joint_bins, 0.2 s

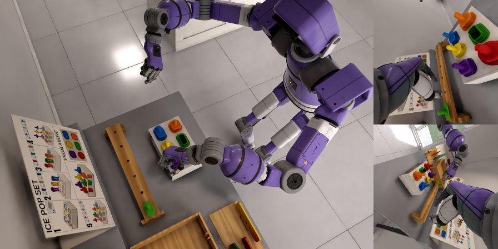R joints 83 57 -35 94 94 -70 -78, 591 -253 243, 61 1 -79, -1 100 0, 15, tips 15 26 124, 15 68 126, 6 44 74, -10 40 66. L joints 84 29 -44 90 48 -66 -38, 665 106 175, 54 22 -81, -38 93 0, 14, tips 15 -27 124, 15 -68 126, 6 -43 74, -10 -41 66. Torso joints 425. Base. Camera 788 426 1234, -23 -38 -90, -89 45 3

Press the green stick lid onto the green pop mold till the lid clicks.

128 128 128 128 128 128 128 40 128 128 128 128 128 128 128 128 128 128 128 128 136 125 131 86 146 147 89 37 128 128 128 128 128 128 128 128 128 128 128 128 128 128 128 128
